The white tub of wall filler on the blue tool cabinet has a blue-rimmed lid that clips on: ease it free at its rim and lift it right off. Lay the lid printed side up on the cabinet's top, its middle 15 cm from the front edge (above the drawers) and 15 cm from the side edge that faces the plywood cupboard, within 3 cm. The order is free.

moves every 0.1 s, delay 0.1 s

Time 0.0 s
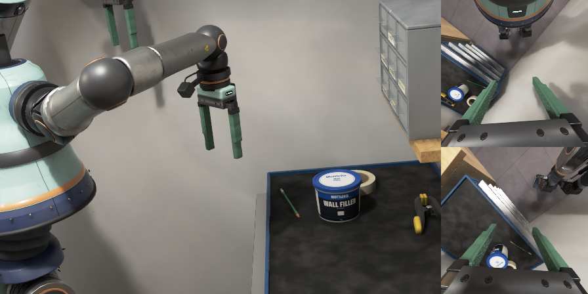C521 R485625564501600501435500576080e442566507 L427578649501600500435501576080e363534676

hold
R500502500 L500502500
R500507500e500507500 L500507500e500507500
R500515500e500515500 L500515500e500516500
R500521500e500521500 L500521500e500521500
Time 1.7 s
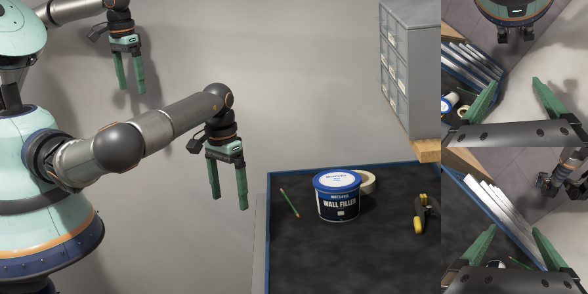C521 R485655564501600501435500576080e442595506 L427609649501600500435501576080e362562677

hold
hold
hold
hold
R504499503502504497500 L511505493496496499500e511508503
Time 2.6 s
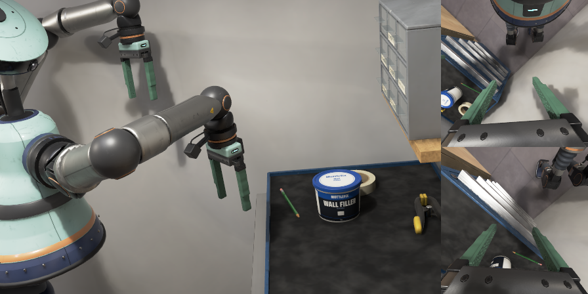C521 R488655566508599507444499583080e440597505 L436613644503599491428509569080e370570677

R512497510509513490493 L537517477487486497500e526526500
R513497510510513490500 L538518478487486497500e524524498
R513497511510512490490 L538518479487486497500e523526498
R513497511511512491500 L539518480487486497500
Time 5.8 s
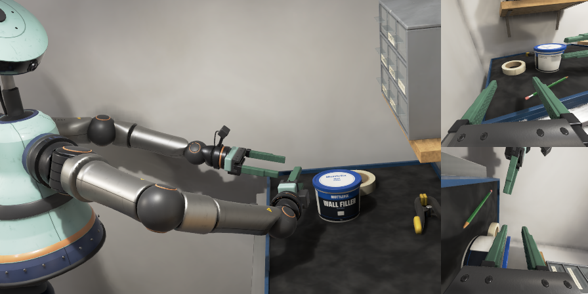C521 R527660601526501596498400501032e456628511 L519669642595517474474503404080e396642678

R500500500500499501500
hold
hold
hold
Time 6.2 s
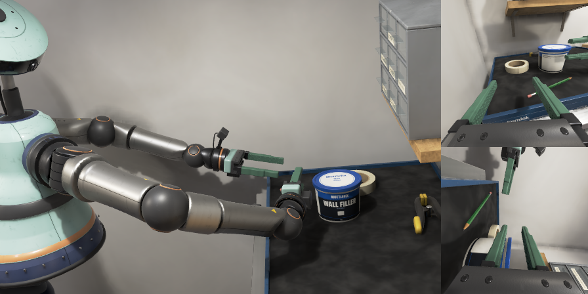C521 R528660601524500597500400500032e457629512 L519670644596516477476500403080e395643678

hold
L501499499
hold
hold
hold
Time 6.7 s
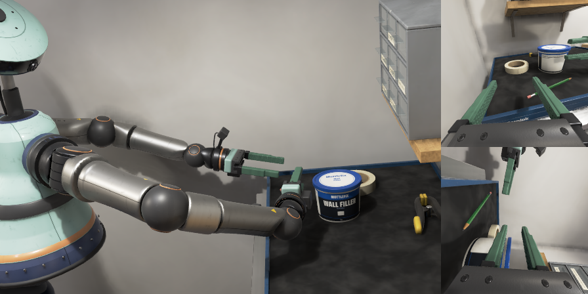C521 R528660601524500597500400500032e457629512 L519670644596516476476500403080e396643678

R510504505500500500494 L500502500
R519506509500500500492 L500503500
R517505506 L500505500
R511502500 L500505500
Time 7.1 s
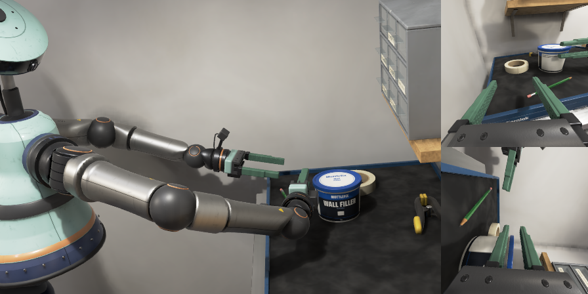C521 R533662604524500597500400500024e460631516 L519671644596516476476500403080e395643677

R507500498 L500504500
R505500499 L500504500
R502500499
hold
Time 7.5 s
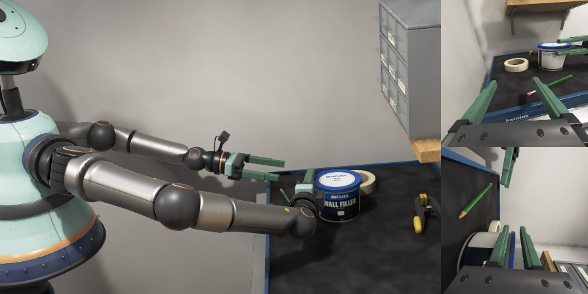C521 R535662604524500597500400500024e462632518 L519673644596516476476500403080e395646677

hold
R501500499500500500496
hold
R501499500500500500480
hold
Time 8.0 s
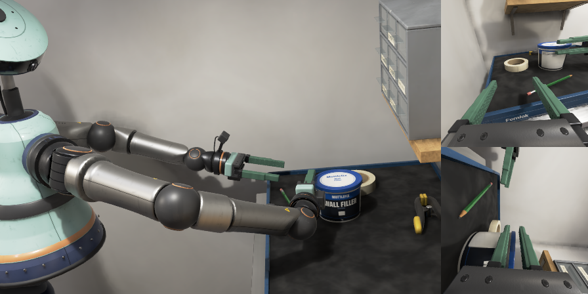C521 R536662603524500597500400500020e462632518 L519673644596516476476500403080e395646677

hold
hold
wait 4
R499498501 L499500501
R499497501
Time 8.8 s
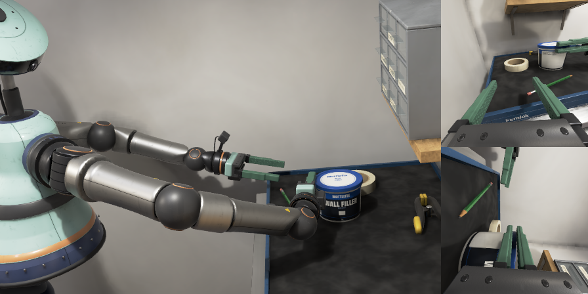C521 R536662603524500597501400500009e463632518 L519673644596516476476500403080e395646677

hold
hold
hold
R496498505
R493498510
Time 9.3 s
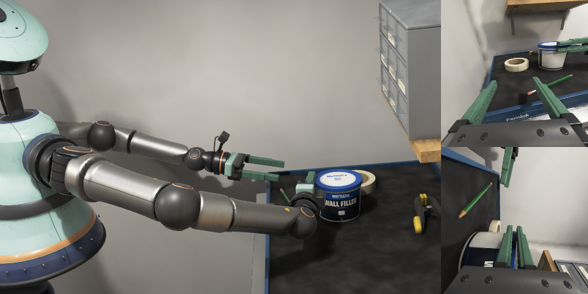C521 R536662603524500597501400500009e462632518 L519673644596516477476500403080e395646677

R489498517
R487498522
R484498529
R484498533
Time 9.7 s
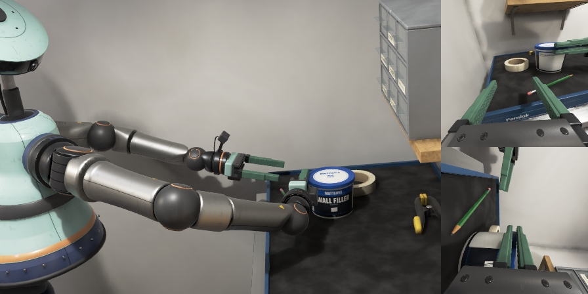C521 R531662610524500597501400500009e462631518 L519673644596516476476500403080e395646677

R484498536
R486498537
R488498538
R490498538
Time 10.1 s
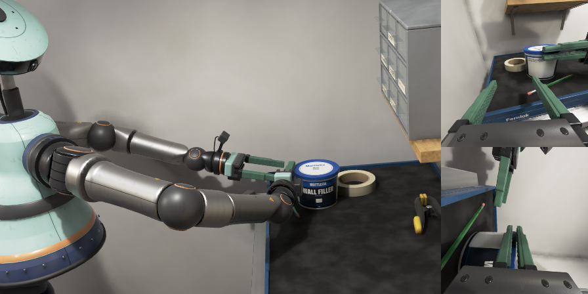C521 R525662625524501597501400500009e464633520 L519673644596516476476500403080e395646677

R491499537
R493499536e511505518
R494498532
R495498529
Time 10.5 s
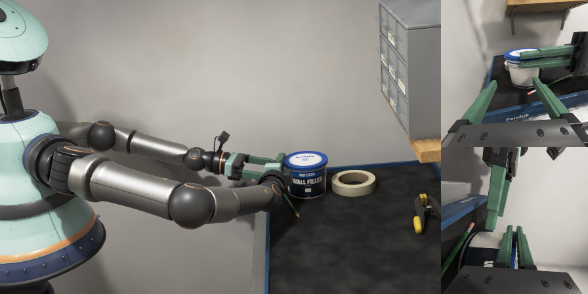C521 R521662641524500597501400500009e468636528 L519673644596516476476500403080e395646677

R497498521500500499500
R498499514
R499498507
R499498503
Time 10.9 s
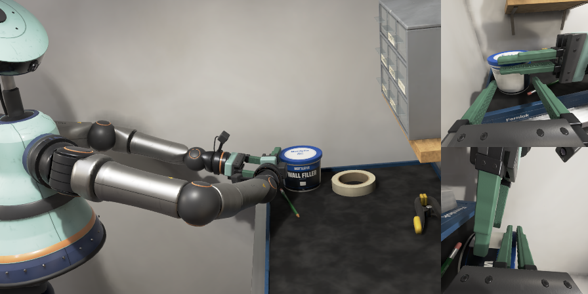C521 R519662651525501597501400500009e471639534 L519673644596516476476500403080e395646677

hold
hold
R497498500 L503499502500500499500
R495498501 L507500504
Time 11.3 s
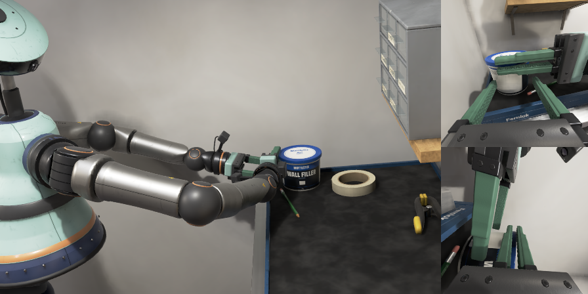C521 R519662651524500597501400500009e471639534 L519673644596516476476500403080e395646677

R494499502 L508501505
R494498502 L506502504
R493498502 L503502503
R492498502 L501501500500500500500
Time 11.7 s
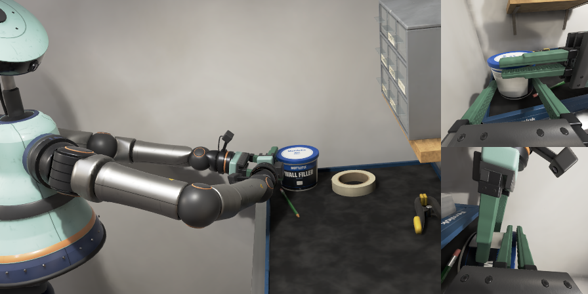C521 R517662652525501597500400500009e470640534 L522673646596515476476500403080e395652671

R489497503
R488495504 L501500501
R488498504 L502500500
R490500503 L503502500
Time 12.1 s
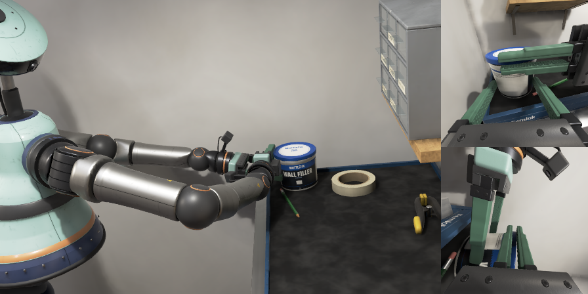C521 R515660652525500597499400500009e470640533 L522674646596515476475500403080e394654670

R492499502
R495498502 L503501499
R498497501 L502501499
R500496499
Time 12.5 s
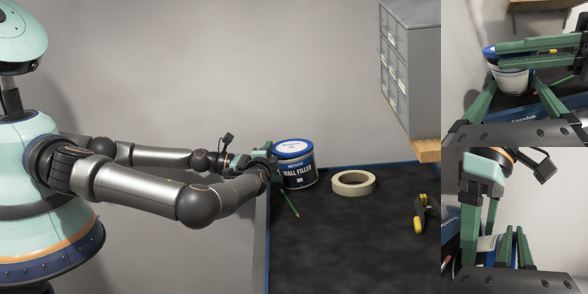C521 R514658653524500597500400500009e470640532 L522675647596515476476500403080e394655669

R502495498 L500499500
R504496498 L498499501
R504498499 L498500501
hold
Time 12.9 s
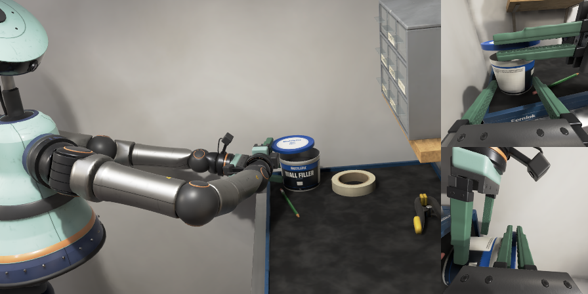C521 R515655652524500597500400500009e470638532 L522675646596515476476500403080e394654670

R500500500
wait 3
R500501500
R500502500
hold
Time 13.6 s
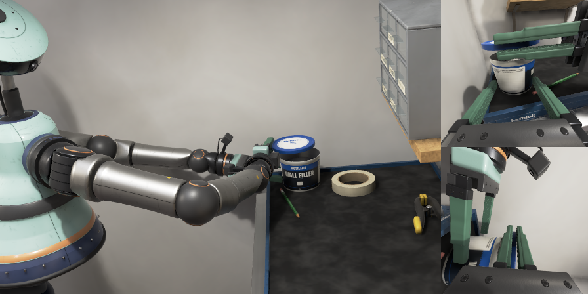C521 R515655652524500597500400500009e470637532 L522675646596515476476500403080e394654671

hold
hold
R501497490 L499499500
R503494479 L497498501
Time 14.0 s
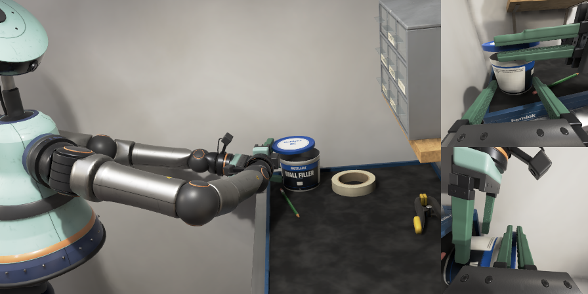C521 R515656652524500597500400500009e470638532 L522675646596515476476500403080e394654671

R504493469500501500500 L496497501
R506495462499502501500 L497498501
R508497454498506502500
R509499449496509503500
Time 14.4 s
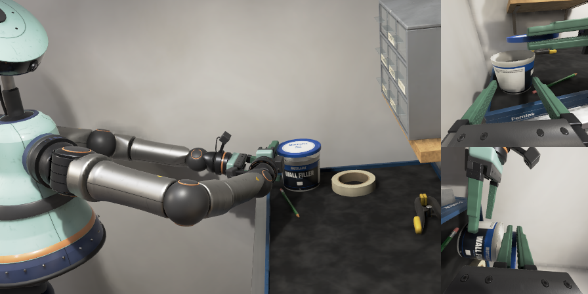C521 R518653637527502596501400501009e466633523 L520674647596515476476500403080e394651675

R509502447495512504500
R510504447495514505500
R510506448494515505500
R510507448494515505500
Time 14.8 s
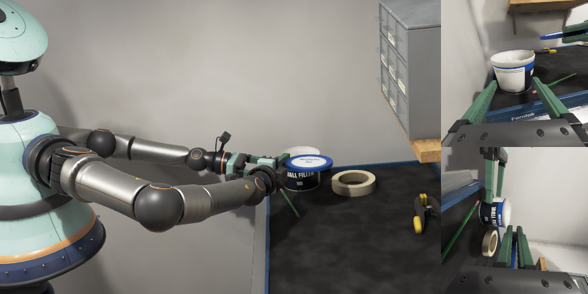C521 R523654614544511589508401508009e455627509 L520674647596515476476500403080e394651675

R510509448494516506500
R509509450494516506500
R509510450493516505500
R509512450493516505500
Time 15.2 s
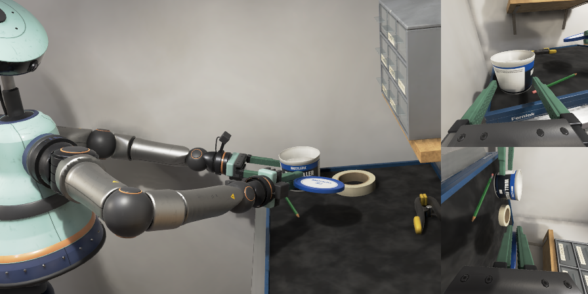C521 R528658592563523574519403514009e443623500 L520674647596515476476500403080e394651675

R509514449493517506500
R508515449494516506500
R508517449494515505500
R508520449494514505500
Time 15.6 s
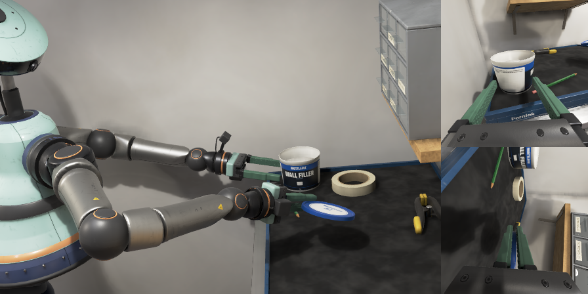C521 R532664569576535554531406518009e432630495 L520674647596515476476500403080e394651675

R507521455495512504500
R505521464497508502500
R504520473498504501500
R503518482
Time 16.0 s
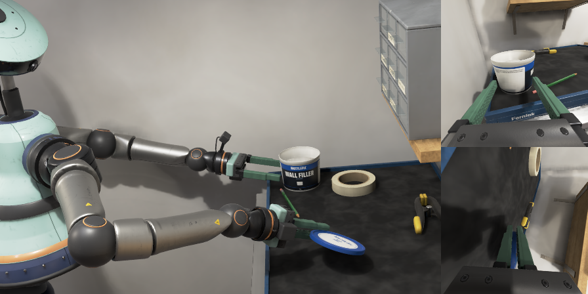C521 R536674550582542540538409518009e426632493 L520674647596515476476500403080e394651675

R501513492
R500509498
R500505500500501500500
R500503500
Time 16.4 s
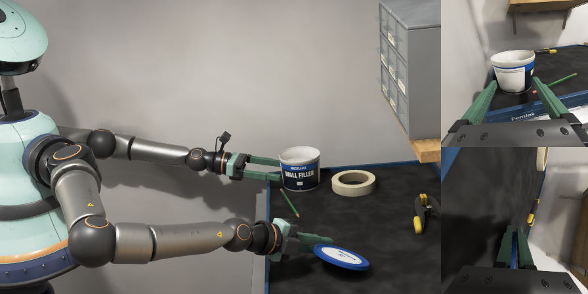C521 R536679548582542539538409519009e427632493 L520674647596515476476500403080e394651675

hold
hold
R500501500500500500510
R500503500
R500503500
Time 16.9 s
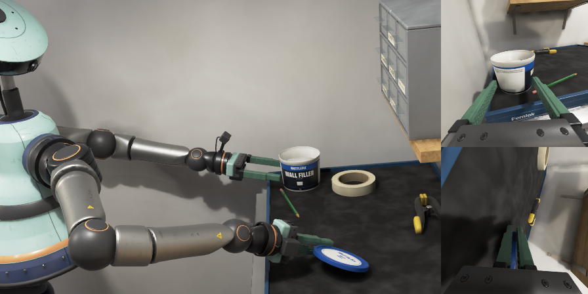C521 R536679548582542539538409518011e426634493 L520674647596515476476500403080e394651675

R500502500500500500506
R498503499
R495506498
R490506495
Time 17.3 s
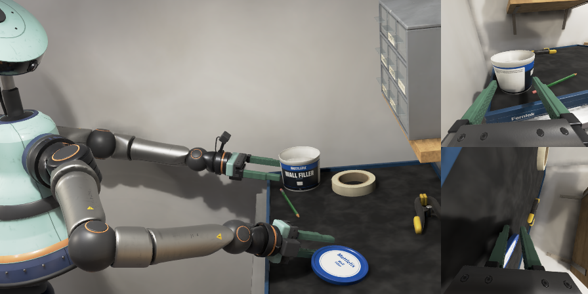C521 R536679548582541539537409518024e426635493 L520674647596515476476500403080e394651675

R486506493 L500500500
R483505493
R482504493500500502503
R480498495
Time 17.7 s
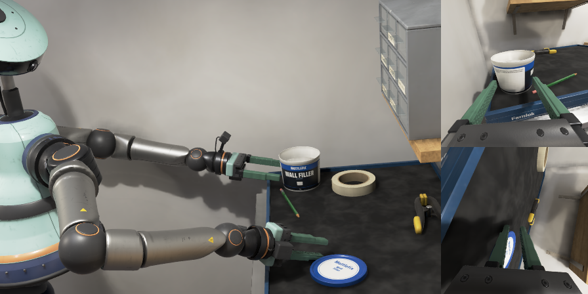C521 R532679546582541539537409518024e422635492 L520674647596515476476500403080e394651675

R480492497499500502500
R488491500
hold
hold
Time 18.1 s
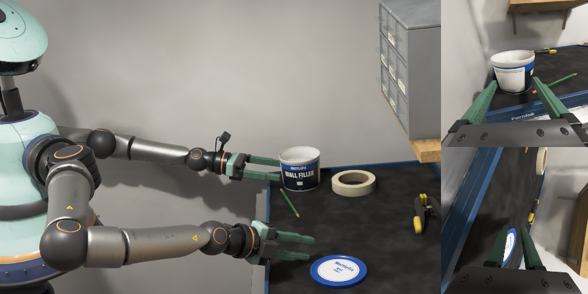C521 R525677545582542539538409518027e415631490 L520674647596515476476500403080e394651675

hold
R501493505503501504512
R503486511506502508500
R505482520508503512500
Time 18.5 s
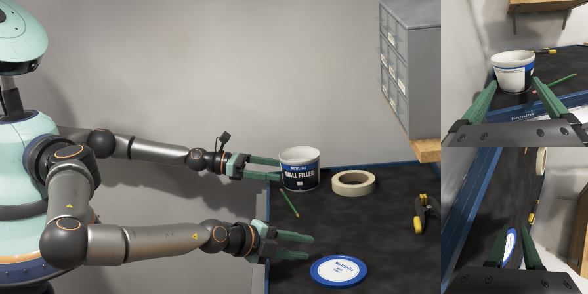C521 R525675546581544539540410517031e416629490 L520674647596515476476500403080e394651675

R507480527509503514500e525480506
R508480534509503514500
R510481539509504514500
R511482542509504514500
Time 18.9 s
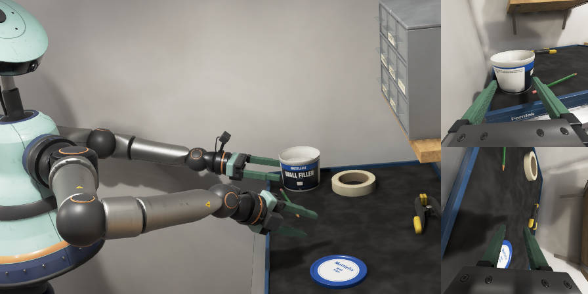C521 R527667557573554542558419504039e426621493 L520674647596515476476500403080e394651675

R512483544509503513500
R512486544509503512500
R513488546509504513500
R513489547509504513500
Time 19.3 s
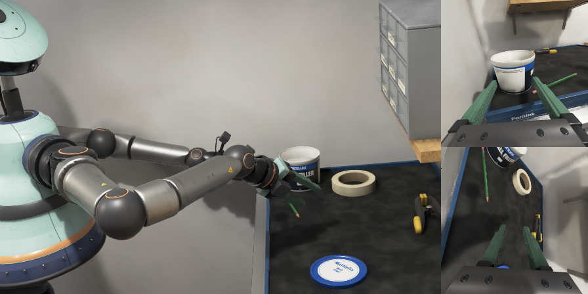C521 R531660576563563546574433491039e442623500 L520674647596515477476500403080e394651675

R513490548508503512500
R512493547508503511500
R512494548508503512500
R513496548509503512500
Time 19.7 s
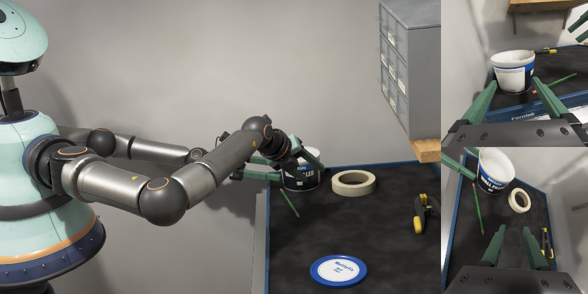C521 R536656597552568551585451480039e459626514 L520674647596515476476500403080e394651675

R513497548509503512500e529500538
R512499546509504513500e524499538
R511502545509504513500e521500540
R511506542509503513500e518502539
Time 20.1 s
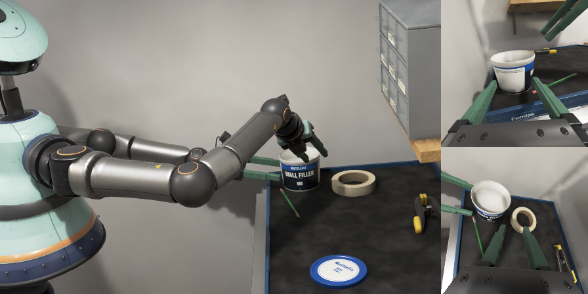C521 R541655619540571558592473471039e471626531 L520674647596515476476500403080e394651675

R510507538509503513500
R507507528508503511500
R504506518506503508500
R502503509503502504500
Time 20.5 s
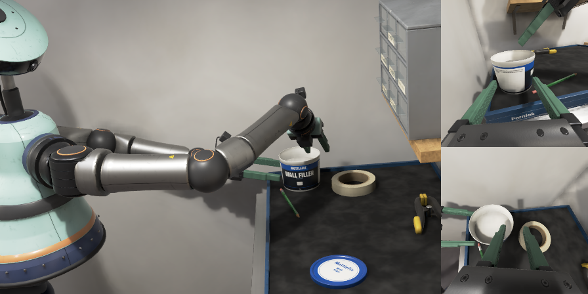C521 R544658635528570565594495465039e476628547 L520674647596515476476500403080e394651675

hold
hold
R501500499
hold
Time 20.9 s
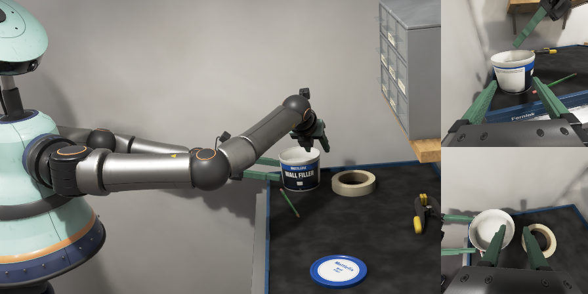C521 R544658638526570567593500463039e477628550 L520674647596515476476500403080e394651675

R500502501
R502511506
R504519511500500500492
R503519510
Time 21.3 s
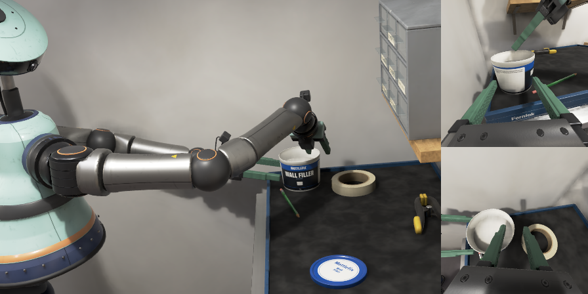C521 R545661639526570567593500463039e477629551 L520674647596515476476500403080e394651675

R502511505
R501505502
hold
R500500500
